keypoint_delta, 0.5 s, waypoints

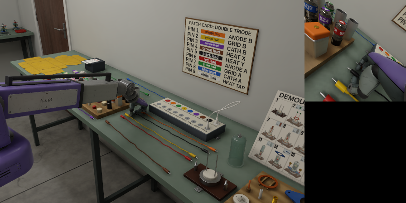R -82 710 1315, -12 99 5, 66 4 75, 7, tips 17 29 104, 18 66 104, 7 36 86, -9 31 78, -18 32 70. Base. Camera 708, 0 43 90, 100 -1 0

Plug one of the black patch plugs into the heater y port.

R499506500502500505494500495t501507498i501494498m500497493r500499494l503499494 B500499500
